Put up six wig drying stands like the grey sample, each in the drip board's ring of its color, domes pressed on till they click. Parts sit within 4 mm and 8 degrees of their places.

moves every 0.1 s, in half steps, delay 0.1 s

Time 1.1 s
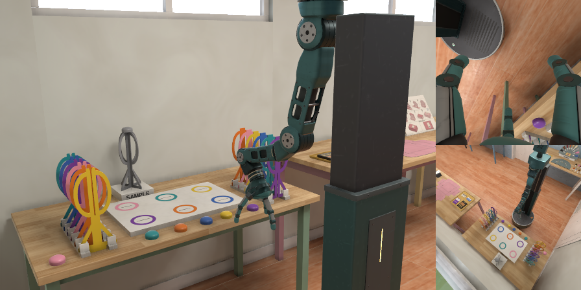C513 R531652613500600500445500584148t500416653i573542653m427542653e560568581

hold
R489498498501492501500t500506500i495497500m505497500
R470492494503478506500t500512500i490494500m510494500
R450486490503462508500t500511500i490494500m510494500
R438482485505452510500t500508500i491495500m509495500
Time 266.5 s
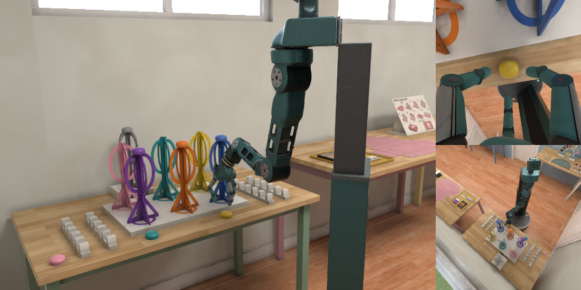C513 R500655665500600500599500488072t500456652i539522652m461522652e545601603

R504516497
hold
hold
R498498500
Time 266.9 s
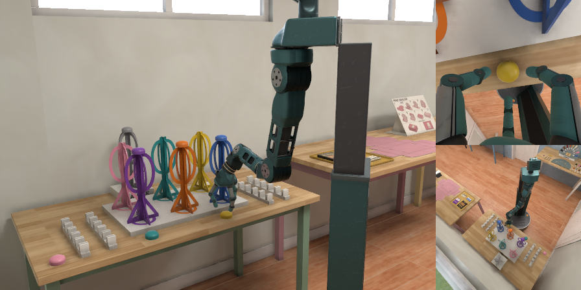C513 R500658665500600500599500489072t500456652i539522652m461522652e546601603

hold
hold
R498498500
hold
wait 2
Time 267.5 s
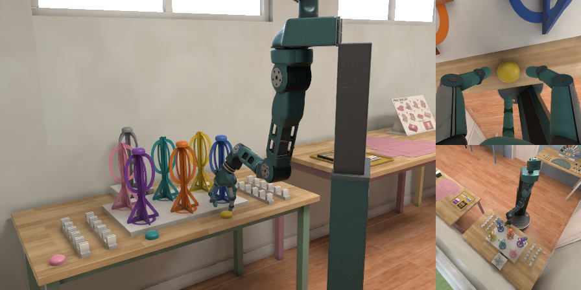C513 R500658665500600500599500489072t500456652i539522652m461522652e545601603

R500530500t500505500i495497500m505497500
R500556500t500511500i491495500m510494500
R500556498t500511500i490494500m510494500
R500536500t500511500i490494500m511494500
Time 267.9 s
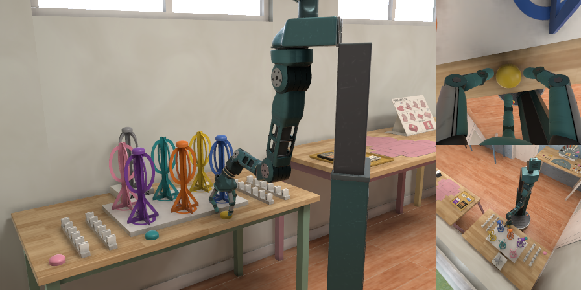C513 R500666665500600500599500489054t500466652i531518652m469518653e545601604

R500518500t500511500i490494500m510494500
Rt500501500i497498499m504498499
Rt500506497i490494496m512493495
Rt500512494i483490492m519489491
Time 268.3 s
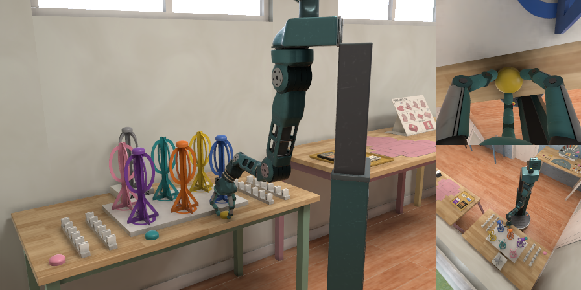C513 R500667665500600501599500489048t500469652i528516652m472516653e545601604

Rt500514495i481489492m520489491
hold
hold
R500482500
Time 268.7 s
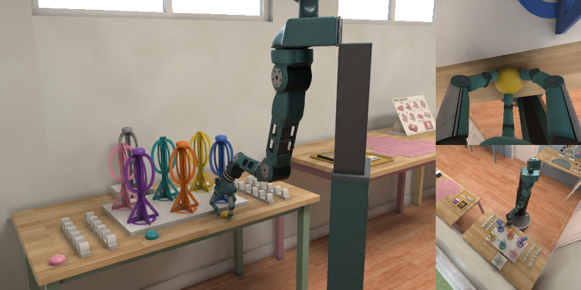C513 R500667665500600501599500489047t500469652i528516652m472516652e545601604

R506460499
R531450492502502502500
R562456482502506502500
R583456488502512502500
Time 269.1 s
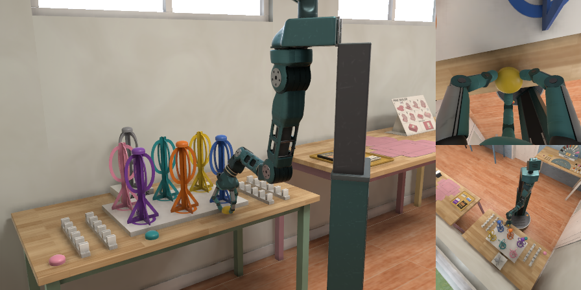C513 R506659663499600502599501487046t500469652i528516652m472516652e548602599

R591450504502516502500
R586440534500518500500
R578428562498518498500
R571420580495518497500
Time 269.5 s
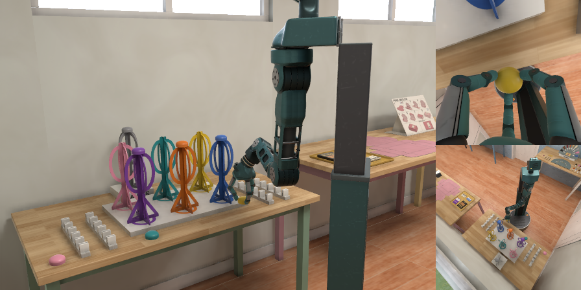C513 R523647669498600502597503475046t500469652i528516652m472516652e552602599

R569418582495518497500
R569416580498520498500
R569412578498520498500
R568410576500518498500
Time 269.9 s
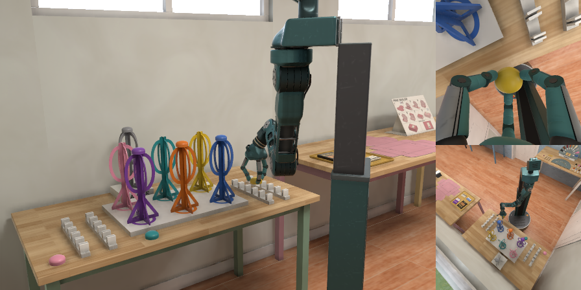C513 R537630685499600500593501462046t500469652i528516652m472516652e554597617

R566412577500518498500
R566412575500518498500
R567410572500518500500
R569408568500518500500
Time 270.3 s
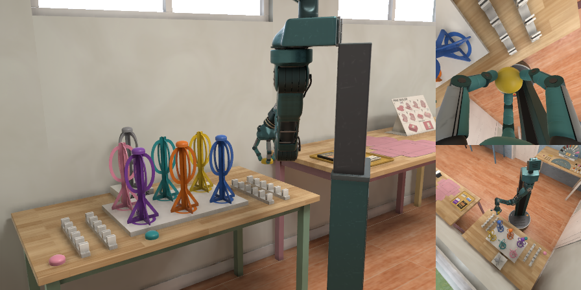C513 R551611701499600500587501451046t500469652i528516652m472516652e560586635

R569408568500520500500
R569406568500520498500
R566410564502518498500
R562418557502518500500
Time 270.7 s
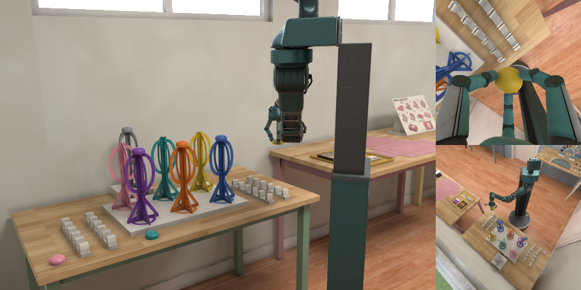C513 R565592715500600500580500439046t500469652i528516652m472516652e568571650

R554432548502516500500
R544450536502512500500
R531468524502510500500
R517486513
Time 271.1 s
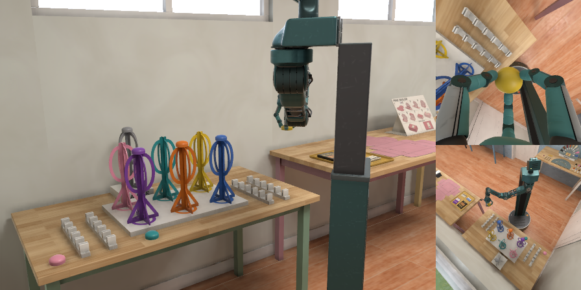C513 R575582723499600500573501432046t500469652i528516652m472516652e574559656

hold
hold
hold
hold
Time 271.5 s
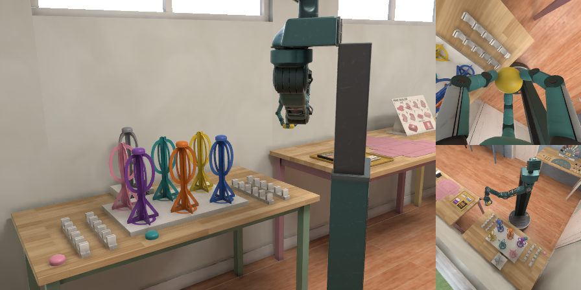C513 R575581723499600501573501431046t500469652i528516652m472516652e574558657

R500500498t500513495i482491492
R502500498i482491492m519489492
Ri482491492
Ri482491492
Ri482491493
Ri482491493
Ri482491493
Ri482491493 B506500504
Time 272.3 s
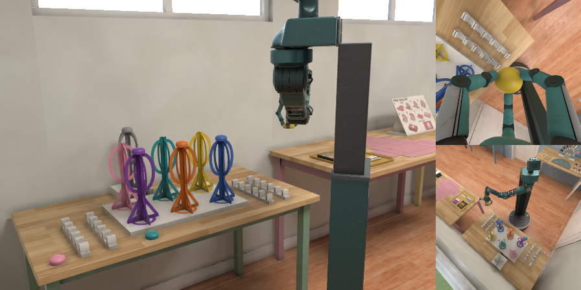C513 R576581723499600501573501431046t500469652i528516652m472516652e574558656

Ri482491493 B517500512
Ri481491493 B531501521
R486502502i481491493 B542501528
Ri481491492 B552501534
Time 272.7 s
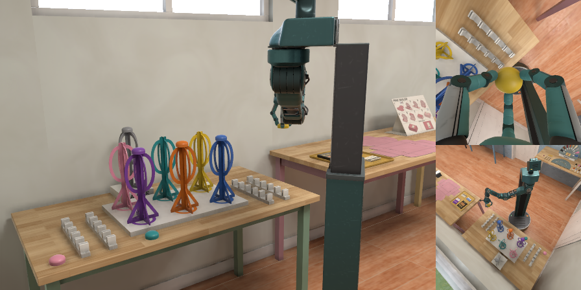C513 R562581725499600501576502435046t500469652i528516652m472516652e559559660

Ri481491492 B560502539
Ri481491492 B566502546
Ri481491492 B568503548
Ri481491492 B568503548
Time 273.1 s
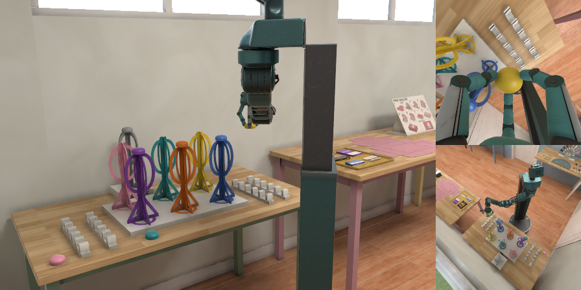C513 R519581730499600500583501444046t500469652i528516652m472516652e524559665

Ri481491492 B566503547
Ri481491492 B560502542
Ri481491492 B553502538
Ri481491492 B543501531
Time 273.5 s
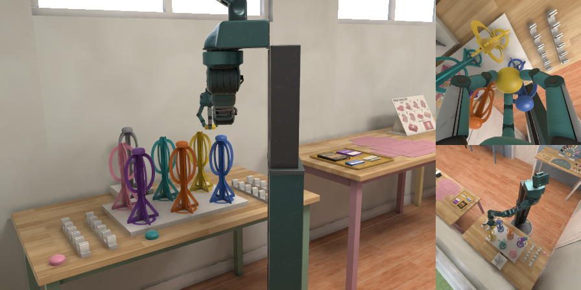C513 R473581729500600500590500456046t500469652i528516652m472516652e489559665

Ri481491492 B532501523
Ri481491492 B519500514
R510498502i481491492 B508500506
Ri481491492
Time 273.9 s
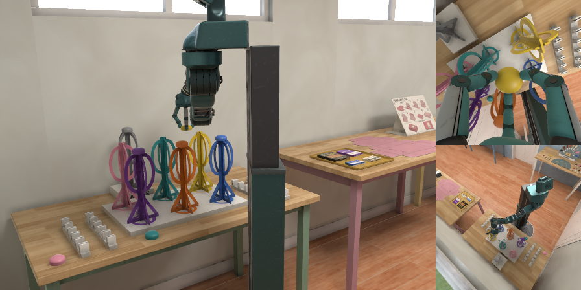C513 R453581727500600500592500461046t500469652i528516652m472516652e476559664

Ri481491492
R502500498i481492492
Ri481492492
Ri481492492
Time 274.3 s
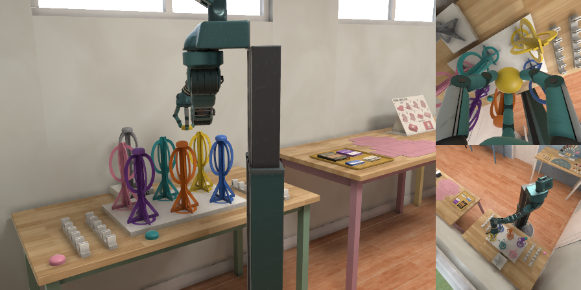C513 R455581727499600500592501461046t500469652i528516652m472516652e476559664

Ri481492493
Ri481492493
Ri481492493
Ri481492492
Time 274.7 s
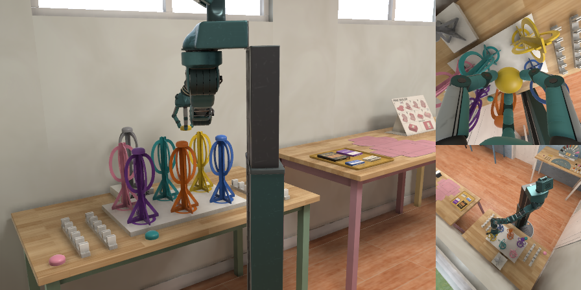C513 R454581727499600500592501461046t500469652i528516652m472516652e476559664

Ri481492492
R507500509500504500500i481492492
R520498526500510500500i481492493
R539496545500516500500i481492493
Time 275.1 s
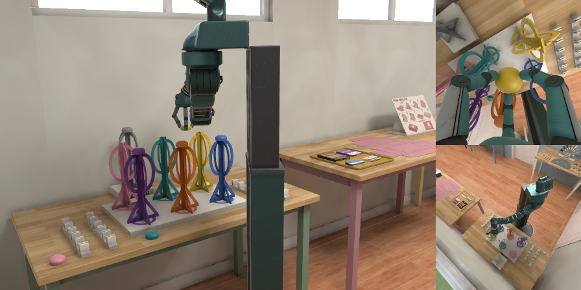C513 R455581728499600500591501459046t500469652i528516652m472516652e477557665

R551496559500522500500i481492493
R553500559500524498500i481492492
R548504552500522498500i481492492
R537508536500516498500i481492492
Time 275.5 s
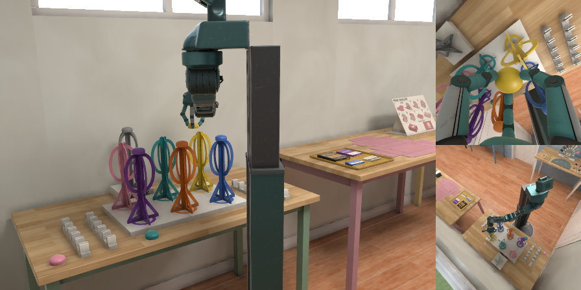C513 R465581739500600500584500446046t500469652i528516652m472516652e482547669

R523512522502510500500i481492493
R511510510i481492493
Ri481492493
R500500500i481492492
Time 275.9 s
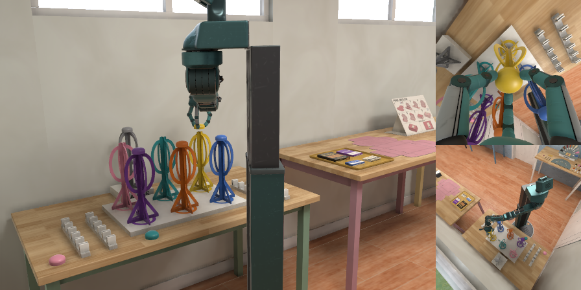C513 R469583743500600500581500441046t500469652i528516652m472516652e483545670

Ri481492492
Ri481492492
R500508502i481492493
R499520504i481492493
R500524502i481492493
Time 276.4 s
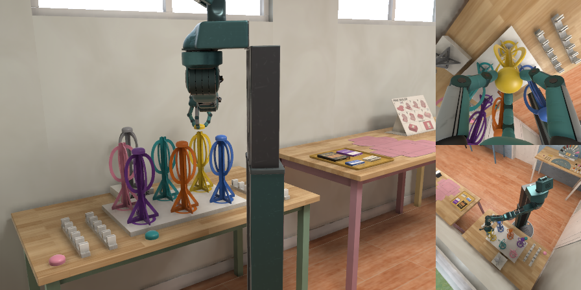C513 R469584744500600500581500441046t500469652i528516652m472516652e483545670

R500522500i481492492
R500518500i481492492
R500514500i481492492
R500508500i481492493
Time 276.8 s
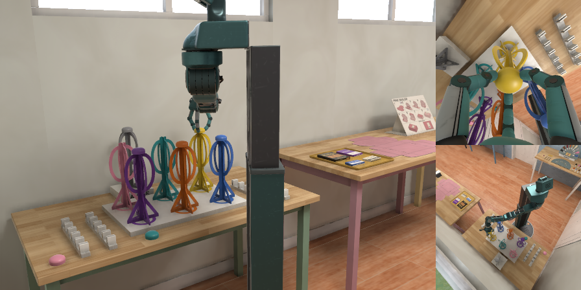C513 R469589744500600500581500441046t500469652i528516652m472516652e483547669

Ri481492493
Ri481492493
Ri481492492
Rt500514495i480492492m520489492
R500504500t500522490i470486485m530483484
R500510500t500525488i466484481m533481480
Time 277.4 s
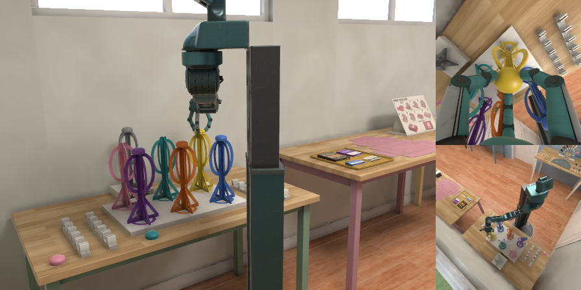C513 R469590744500600500581500441046t500470651i527516652m472516652e483547669

R498516500i466484481m534481480
R498522498i466484482
R500526500i466484482
R500530500i466484482m533481481
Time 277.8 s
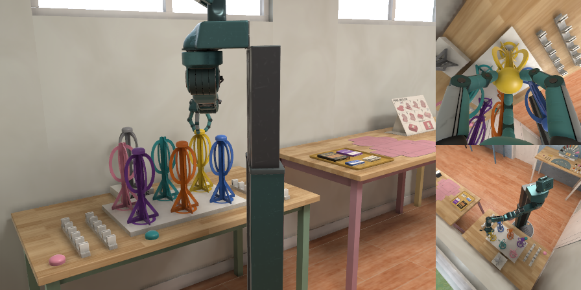C513 R469590744500600501581501441045t500470651i527516651m472516652e483547669

R500532500i466484482
hold
hold
R498516500t500517494i478487490m523487490
R500504500t500504499i494497499m506497499
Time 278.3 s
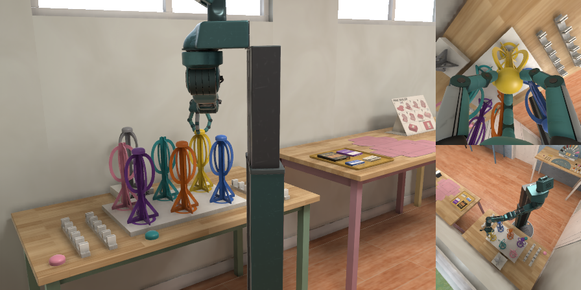C513 R469590744500600501581501441046t500470651i527516651m472516651e483547669

R500502500t500499500i501500500m499500500
Rt500499500
Rt500498500i501501500m499500500
Rt500498500i501501500m499501500
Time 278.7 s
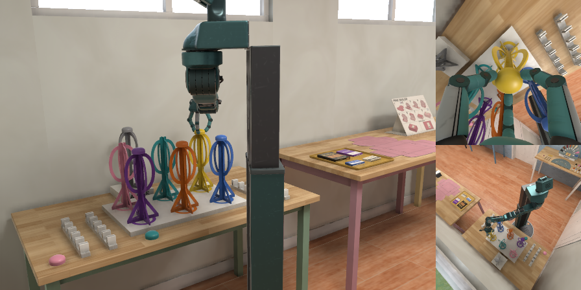C513 R469590744500600500581500441050t500467651i529517652m470517652e483547669

Rt500493500i506504500m494504500
Rt500488500i510506500m491505500
Rt500490501i508504501
R500498500t500495501
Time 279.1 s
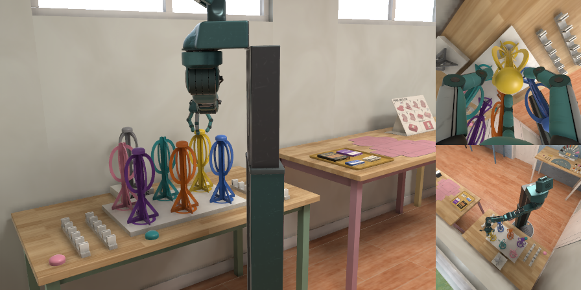C513 R469590744500600500581500441070t500456652i538522652m463521652e483548669

R498486498
R496466497500498498500m500500501
R483452495505490495500
R456452487512474488500
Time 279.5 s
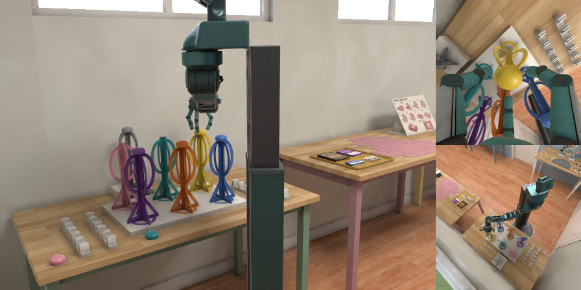C513 R468584744501600502582500443073t500455652i539522653m462522653e482546670

R428462472517460481500
R407468461522450475500
R397476451527448474500
R392484442529446474500
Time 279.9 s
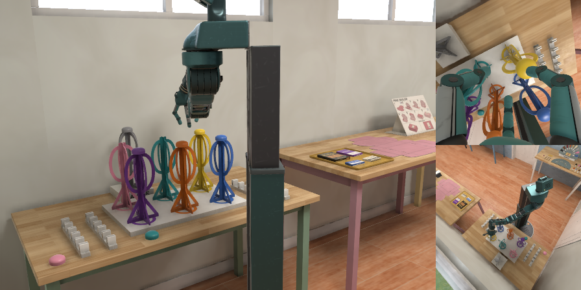C513 R451577737514597520596492472072t500455652i539522653m462522653e470555665

R393492436530448475500
R392496432532448477500
R393498426532450479500
R393500422531452481500
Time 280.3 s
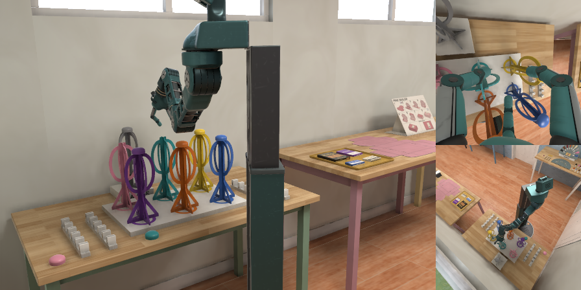C513 R429576724516586548597478506072t500455652i539522653m462522653e455567653

R395498420531452483500
R398496419533452483500
R400496417533452483500
R405500414531450481500
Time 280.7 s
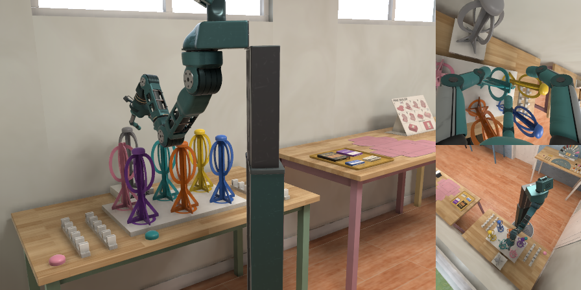C513 R407575708506570571587462531072t500455652i539522653m462522653e445577638

R410504408532448479500
R418510406532448477500
R428520407530448475500
R442532409529448472500
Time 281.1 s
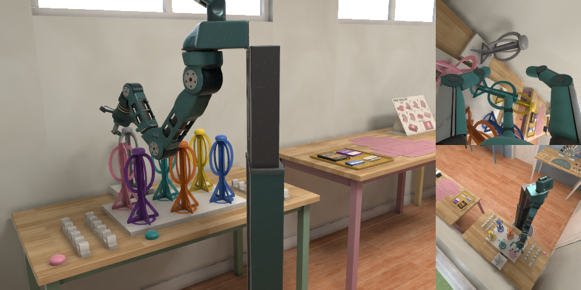C513 R389576689487553584564440548072t500455652i539522653m462522653e442585622

R454542411527450468500
R465548413526450466500
R471554416526450464500
R477558417524450463500
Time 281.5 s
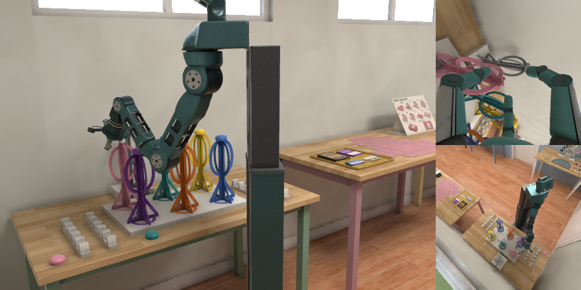C513 R381585671467542585528419551072t500455652i539522653m462522653e446593609

R483560418524452461500
R487560421523452461500
R492560424521450461500
R498560427521450461500
